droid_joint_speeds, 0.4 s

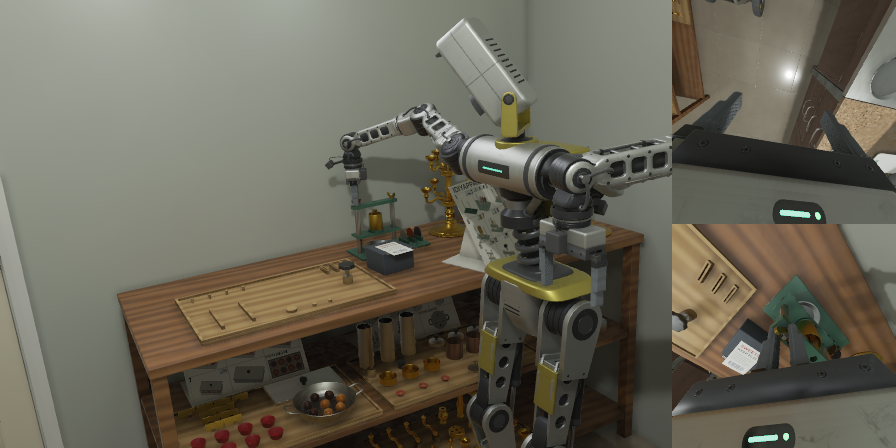R joints 51 112 -80 63 -64 74 -22, 137 -734 201, 0 1 -100, -50 -86 -1, 14. L joints 33 114 -30 118 110 -85 15, 286 442 299, 0 0 -100, 0 100 0, 110. Torso joints 488. Base. Camera 1091 1278 774, -38 -88 -28, -90 42 -9

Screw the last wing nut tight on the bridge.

[-0.06, 0.01, 0.02, 0.01, 0.05, -0.03, 1.23, 0.93, 0.00, 0.00, 0.01, 0.00, 0.00, -0.01, 0.00, 0.00, -0.002, 0.000, 0.000, 0.000]
